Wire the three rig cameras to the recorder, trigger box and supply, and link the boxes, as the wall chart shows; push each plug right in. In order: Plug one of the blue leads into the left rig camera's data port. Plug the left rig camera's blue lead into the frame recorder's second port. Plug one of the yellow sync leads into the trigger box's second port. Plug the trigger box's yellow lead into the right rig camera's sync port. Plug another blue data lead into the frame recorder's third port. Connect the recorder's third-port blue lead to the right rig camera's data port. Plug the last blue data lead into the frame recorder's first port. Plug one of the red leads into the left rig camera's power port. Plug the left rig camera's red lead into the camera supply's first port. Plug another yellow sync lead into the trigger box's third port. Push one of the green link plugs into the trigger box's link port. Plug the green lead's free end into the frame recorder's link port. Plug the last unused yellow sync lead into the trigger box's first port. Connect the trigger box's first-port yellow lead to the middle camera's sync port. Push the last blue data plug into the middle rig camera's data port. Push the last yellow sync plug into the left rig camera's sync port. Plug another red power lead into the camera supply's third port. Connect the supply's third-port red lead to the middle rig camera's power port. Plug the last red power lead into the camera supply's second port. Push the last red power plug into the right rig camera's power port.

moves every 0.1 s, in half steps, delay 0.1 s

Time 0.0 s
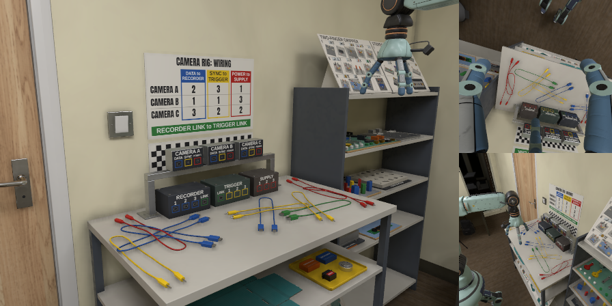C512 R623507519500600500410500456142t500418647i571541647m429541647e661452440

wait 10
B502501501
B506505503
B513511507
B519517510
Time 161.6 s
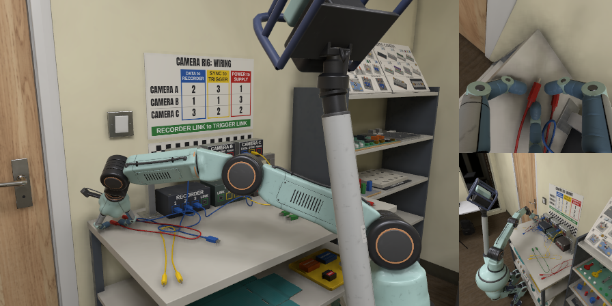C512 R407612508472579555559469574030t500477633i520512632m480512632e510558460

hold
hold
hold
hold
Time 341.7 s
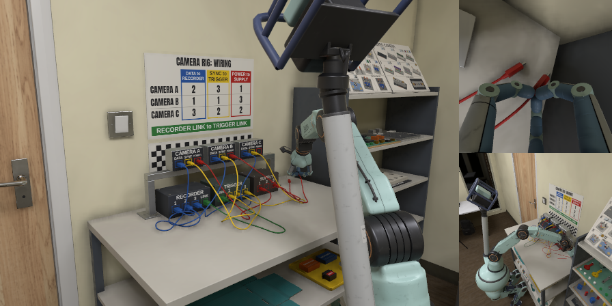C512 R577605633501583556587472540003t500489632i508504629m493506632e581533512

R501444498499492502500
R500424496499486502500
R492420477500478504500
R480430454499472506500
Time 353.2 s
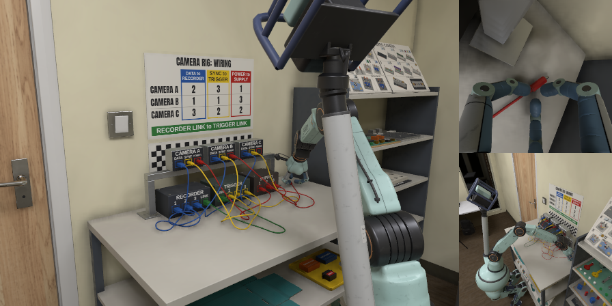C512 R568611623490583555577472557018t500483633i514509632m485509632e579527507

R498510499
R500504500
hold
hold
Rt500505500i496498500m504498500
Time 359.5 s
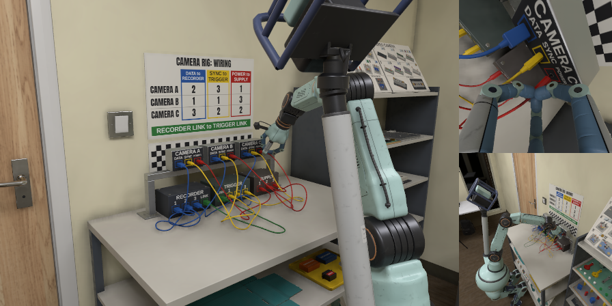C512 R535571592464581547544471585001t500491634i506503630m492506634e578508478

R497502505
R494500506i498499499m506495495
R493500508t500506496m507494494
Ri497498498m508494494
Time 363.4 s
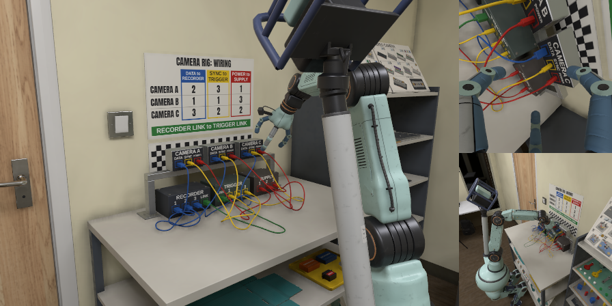C512 R534555573458582539527471592115t500435647i557533647m443533647e581502463

R442478403496454500500i505503499
R442478403498452499500
R444478404498452499500
R447478408497454501500
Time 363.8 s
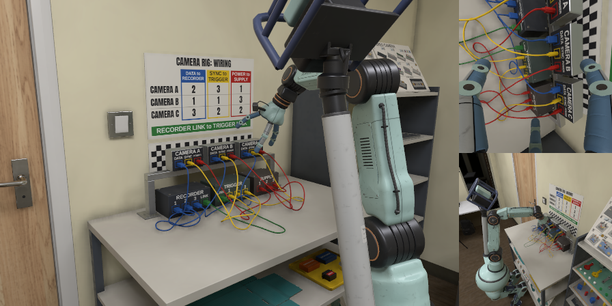C512 R523551554450583524499472596142t500418647i571541647m429541647e583500455

R457484430498464503500
R471488454499474502500
R486494476499486502500
hold
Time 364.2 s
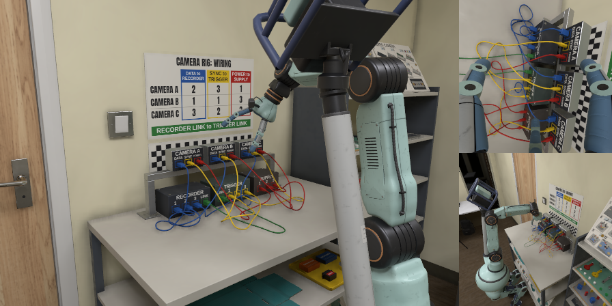C512 R512547536445583509471471591142t500418647i571541646m429541647e585500452

R498500499
hold
hold
hold
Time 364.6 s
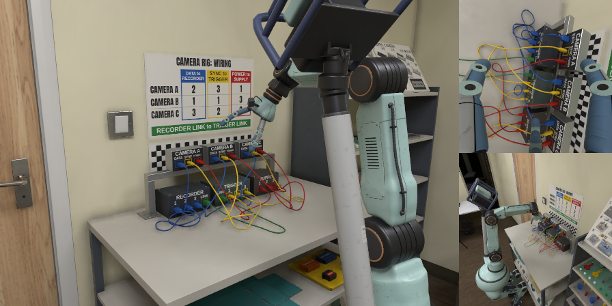C512 R511546534444583506468471590142t500418647i571541646m429541647e585500452

hold
hold
hold
hold
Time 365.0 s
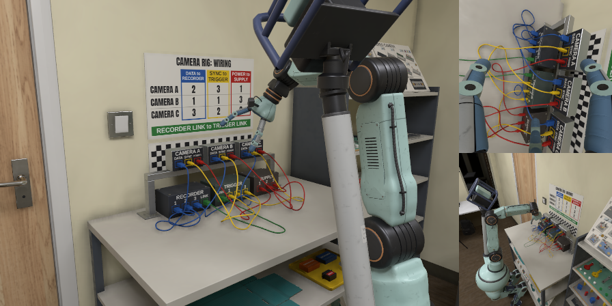C512 R511546534444583506468472590142t500418647i571541646m429541647e585500452

hold
hold
hold
hold
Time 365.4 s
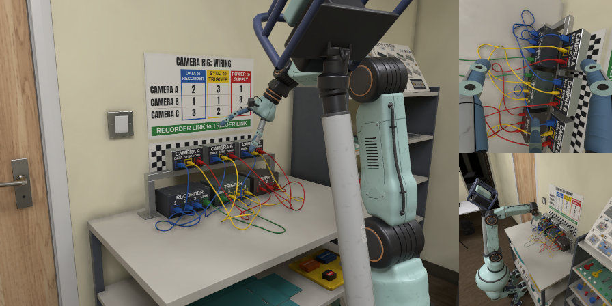C512 R511546534444583506468472590142t500418647i571541646m429541647e585500452

done
